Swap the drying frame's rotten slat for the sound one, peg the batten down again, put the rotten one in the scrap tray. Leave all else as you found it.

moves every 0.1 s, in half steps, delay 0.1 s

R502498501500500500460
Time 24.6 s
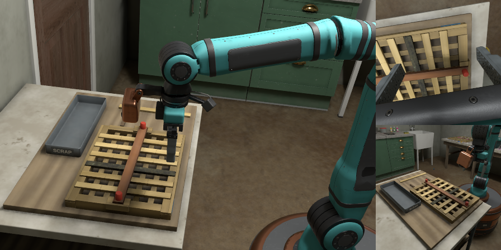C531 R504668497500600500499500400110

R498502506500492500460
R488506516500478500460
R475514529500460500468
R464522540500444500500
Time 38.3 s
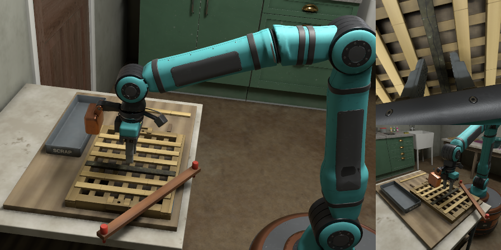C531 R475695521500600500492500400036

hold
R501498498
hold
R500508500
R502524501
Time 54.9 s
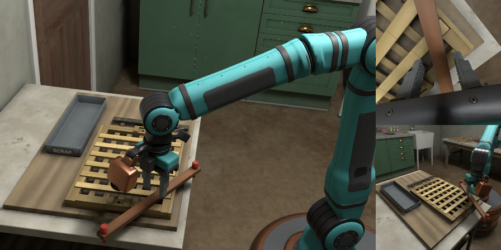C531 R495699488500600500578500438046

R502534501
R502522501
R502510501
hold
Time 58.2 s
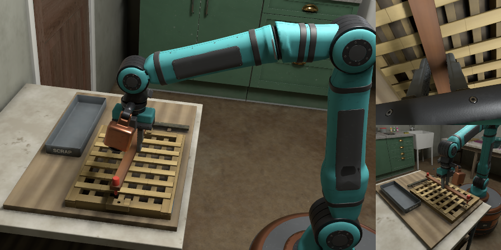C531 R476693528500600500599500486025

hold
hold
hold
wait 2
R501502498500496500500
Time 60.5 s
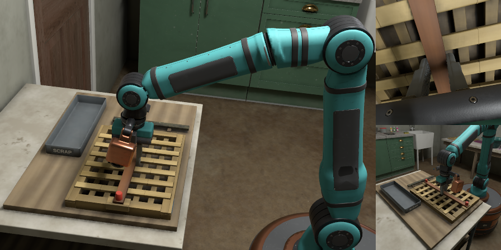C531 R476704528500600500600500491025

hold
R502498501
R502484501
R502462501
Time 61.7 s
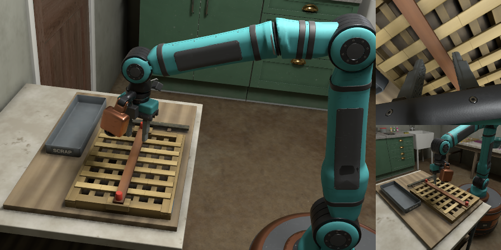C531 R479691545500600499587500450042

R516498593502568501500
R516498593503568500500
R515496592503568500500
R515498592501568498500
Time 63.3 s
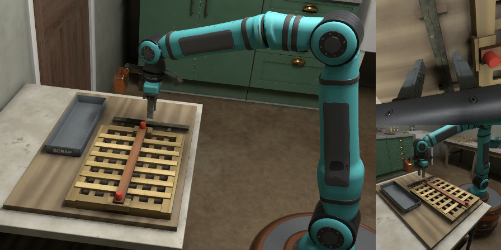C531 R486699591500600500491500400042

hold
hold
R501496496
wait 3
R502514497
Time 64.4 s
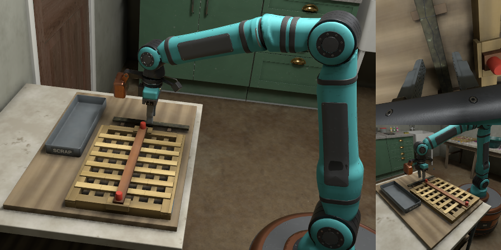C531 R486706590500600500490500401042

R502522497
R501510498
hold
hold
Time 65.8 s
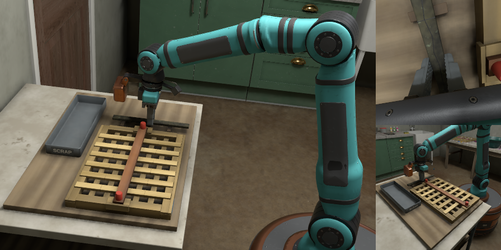C531 R485704590500600500490500401021

R472420494500522500500
R450444492500538500500
R431472488500552500500
R421488487500558500500
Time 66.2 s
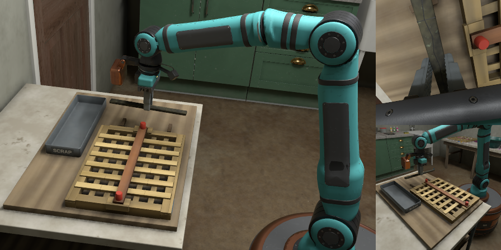C531 R479691589500600500474500403021

R418496485502562501500
R417498487502562501500
R417496484502562501500
R418496485500562500500
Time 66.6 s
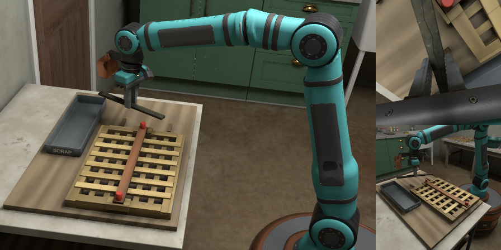C531 R464691587500600500439500420021

R418496485500564500500
R417498487500564500500
R417498487500562500500
R417498487500562500500
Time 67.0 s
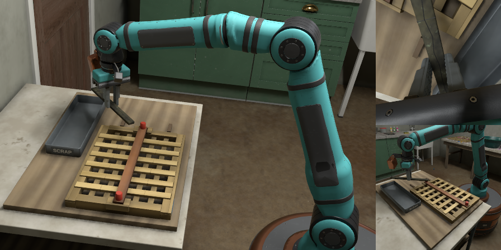C531 R449691585500600500413500451021

R418498485500562503500
R418500485502562501500
R424510487502558501500
R433524489500552500500
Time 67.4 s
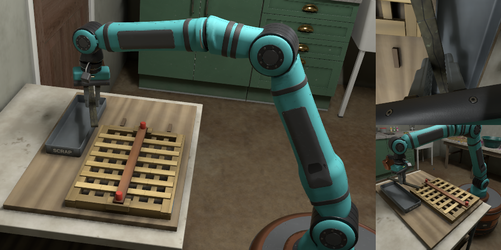C531 R434691583500600501401500487021

R453538492499536502500
R476542495499520502500
R492530497
hold
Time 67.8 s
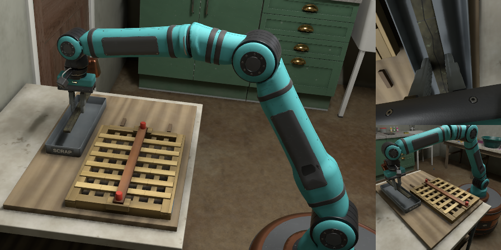C531 R426698582500600500400500508021

hold
hold
R503518500500502500500
R504538501
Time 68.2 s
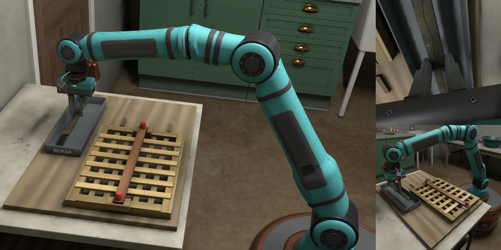C531 R426700581500600500400500509021

R503552500
R503548500
R501536498
R501522498
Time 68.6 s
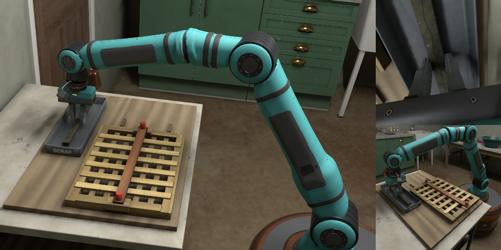C531 R426709582500600500400500510021

R501510498
hold
hold
R501498498500500500514
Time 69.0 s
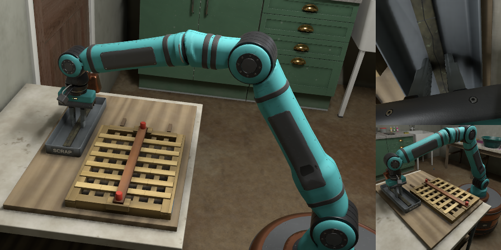C531 R426710582500600500400500510021

hold
hold
R504496498
R504492498
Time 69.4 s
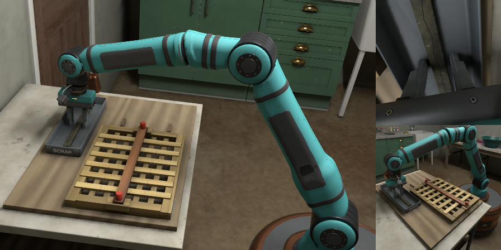C531 R426711582500600500400500510035

R503474500
R501450498500500500540
R501420498502500501540
R505396496500500500537
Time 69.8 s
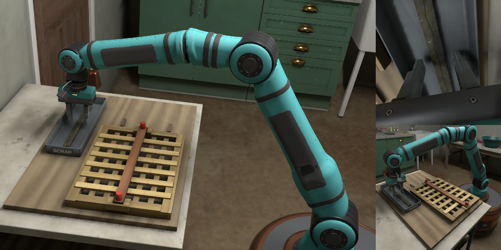C531 R426706582500600500400500510054

R518384493
R536384490500500500500
R555394484
R566406480
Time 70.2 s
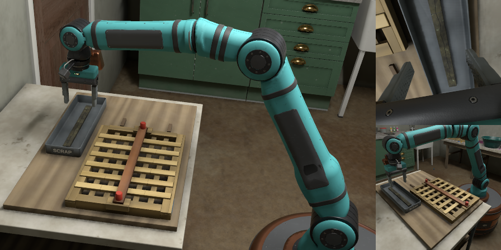C531 R431684580500600500400500510080

R562428482
R547448485
R527470491
hold
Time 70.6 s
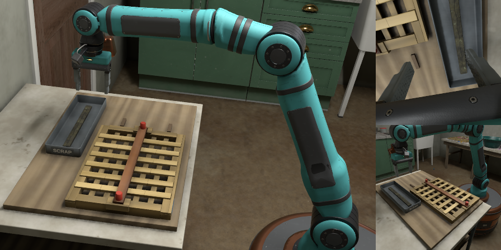C531 R440674578500600500400500510080

hold
hold
hold
hold
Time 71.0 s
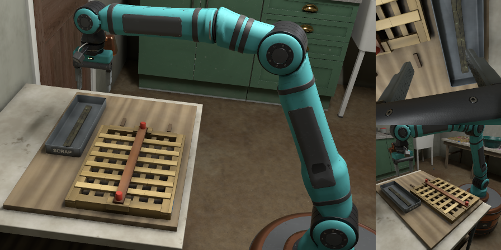C531 R440673578500600500400500510080

hold
hold
hold
hold
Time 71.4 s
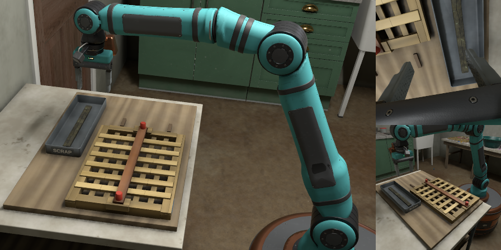C531 R440673578500600500400500510080

done
